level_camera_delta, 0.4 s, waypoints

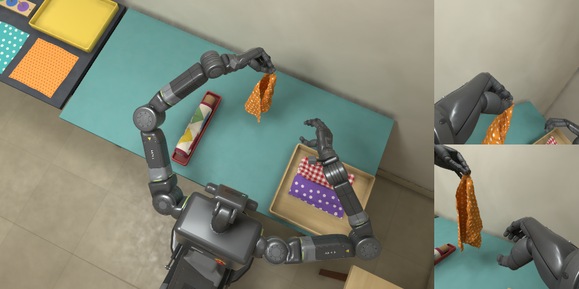R 352 1295 430, -45 75 48, 31 -37 87, 46, tips 14 16 124, 21 77 126, 4 77 125, -12 77 122, -28 79 110. L 201 1125 603, 77 56 -31, -49 21 -85, 0, tips 13 -41 124, 21 -51 126, 3 -48 126, -13 -47 122, -28 -49 109. Base. Camera 1626, 1 96 28, 100 -1 0

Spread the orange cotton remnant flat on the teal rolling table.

R500500500500500500499t500500500i500500500m500500500r500500500l500499500 L500500500t502487495i499510496m501505497r500500500l500500500 B500500500
